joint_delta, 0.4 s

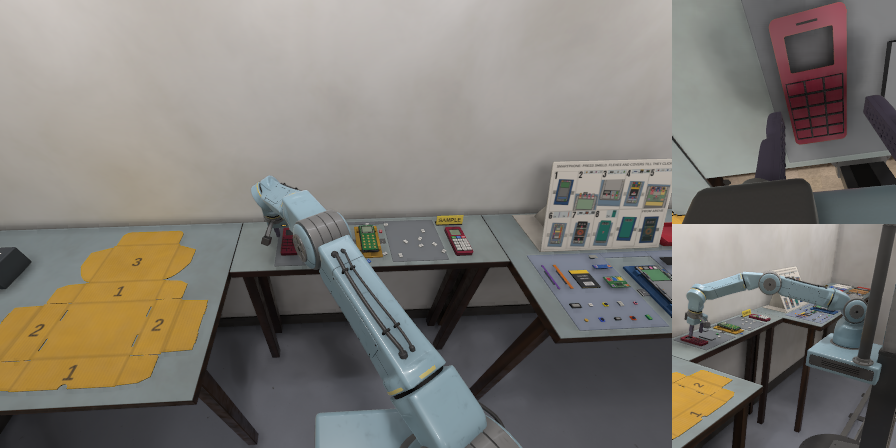R joints -28 73 2 39 -27 71 12, 717 339 855, 15 -1 -99, 0 -100 1, 62. Torso joints 542. Camera 23 181 1535, 73 -4 -68, -5 -100 0

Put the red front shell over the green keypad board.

R501542499457501501498500
